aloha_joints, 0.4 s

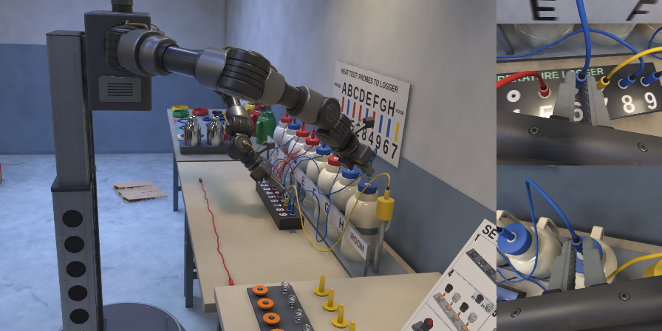R joints 87 51 -111 77 -17 1 95, 731 -383 1038, 68 32 -66, 41 -91 -1, 10. L joints 70 3 -124 82 -14 -55 128, 584 -30 855, 72 -24 -66, -31 -95 0, 10. Torso joints 858. Base. Camera 118 -1598 1460, 20 93 -31, 98 -20 5
[1.214, 0.047, -2.169, 1.429, -0.252, -0.961, 2.239, 0.09, 1.518, 0.894, -1.945, 1.348, -0.303, 0.010, 1.651, 0.09, 0.858, 0.000, 0.000, 0.000]

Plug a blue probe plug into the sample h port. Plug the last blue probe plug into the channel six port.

[1.209, 0.044, -2.178, 1.417, -0.240, -0.954, 2.234, 0.00, 1.511, 0.895, -1.943, 1.348, -0.296, 0.006, 1.652, 0.00, 0.857, 0.000, 0.000, 0.000]
